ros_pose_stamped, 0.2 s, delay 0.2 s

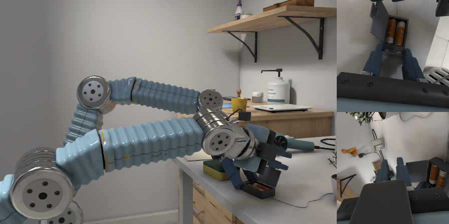R 602 375 82, 46 79 -40, -20 -34 -92, 17. L 516 380 20, 56 -34 -76, -53 -85 0, 40. Camera 730 -401 290, -48 87 -13, 88 48 -1
right_pose: {position: {x: 0.6024, y: 0.3746, z: 0.0817}, orientation: {x: -0.807, y: 0.218, z: -0.142, w: 0.531}}
right_gripper: {position: 0.0174}
left_pose: {position: {x: 0.5156, y: 0.3804, z: 0.0197}, orientation: {x: 0.902, y: -0.257, z: 0.335, w: 0.094}}
left_gripper: {position: 0.0396}

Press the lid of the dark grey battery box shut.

right_pose: {position: {x: 0.6012, y: 0.3719, z: 0.0733}, orientation: {x: -0.812, y: 0.219, z: -0.140, w: 0.523}}
left_pose: {position: {x: 0.5153, y: 0.3803, z: 0.0200}, orientation: {x: 0.902, y: -0.257, z: 0.335, w: 0.094}}
left_gripper: {position: 0.0297}
